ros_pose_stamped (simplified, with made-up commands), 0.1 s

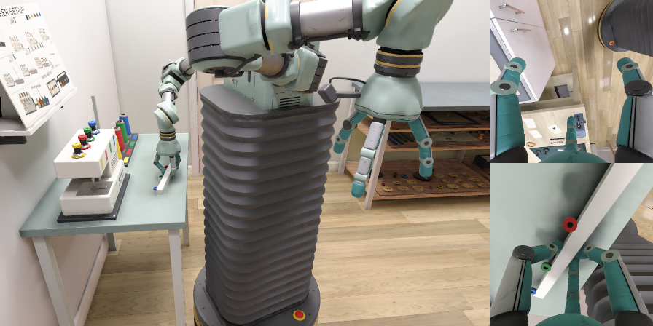R 269 -279 18, 0 -1 -100, -86 50 -1, 14, tips 0 -22 145, 6 10 141, -8 10 142. L 162 587 446, 0 0 -100, 0 -100 0, 142, tips 0 82 147, 71 -41 147, -71 -41 147. Base. Camera 577 925 698, -42 -78 -46, -89 46 3
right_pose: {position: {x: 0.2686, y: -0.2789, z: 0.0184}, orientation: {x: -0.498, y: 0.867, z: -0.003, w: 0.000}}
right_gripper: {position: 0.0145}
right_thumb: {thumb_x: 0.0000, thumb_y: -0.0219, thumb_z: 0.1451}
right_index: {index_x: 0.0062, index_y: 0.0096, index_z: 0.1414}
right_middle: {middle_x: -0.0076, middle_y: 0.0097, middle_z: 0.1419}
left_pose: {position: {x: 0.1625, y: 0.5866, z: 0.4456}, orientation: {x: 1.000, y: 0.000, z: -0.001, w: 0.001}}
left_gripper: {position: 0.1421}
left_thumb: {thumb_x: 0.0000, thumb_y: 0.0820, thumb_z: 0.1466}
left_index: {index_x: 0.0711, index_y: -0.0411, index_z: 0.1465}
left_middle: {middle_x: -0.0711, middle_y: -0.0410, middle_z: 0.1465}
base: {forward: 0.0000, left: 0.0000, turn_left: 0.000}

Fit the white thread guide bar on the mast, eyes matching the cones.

right_pose: {position: {x: 0.2687, y: -0.2794, z: 0.0193}, orientation: {x: -0.498, y: 0.867, z: -0.003, w: 0.000}}
right_gripper: {position: 0.0000}
right_thumb: {thumb_x: 0.0000, thumb_y: -0.0009, thumb_z: 0.1351}
right_index: {index_x: 0.0012, index_y: -0.0064, index_z: 0.1344}
right_middle: {middle_x: 0.0004, middle_y: -0.0072, middle_z: 0.1339}
left_pose: {position: {x: 0.1626, y: 0.5868, z: 0.4454}, orientation: {x: 1.000, y: 0.000, z: -0.001, w: 0.000}}
